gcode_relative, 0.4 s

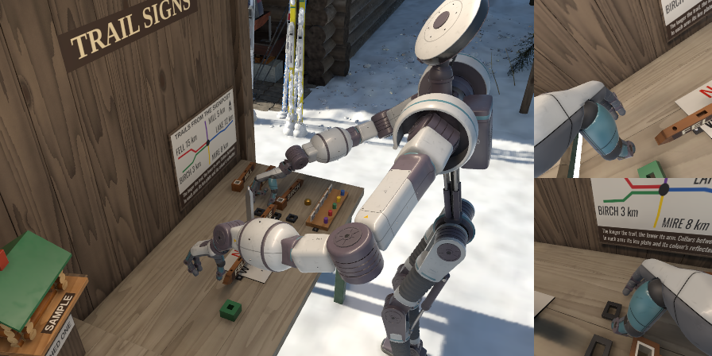R 709 -2 48, -1 50 -87, 100 1 0, 36, tips 21 19 153, 21 97 155, 8 54 93. L 628 563 155, 1 0 -100, -100 0 -1, 62, tips 22 -16 153, 29 -98 154, 6 -99 155. Base. Camera -112 1559 1347, 38 -74 -56, -90 -43 -3

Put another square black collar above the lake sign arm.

T1 G91 G1 X-1.2 Y11.0 Z-17.4 A-0.3 B0.4 C-0.5 S36.2
T2 G91 G1 X0.0 Y0.0 Z0.0 A0.0 B0.0 C0.0 S62.4
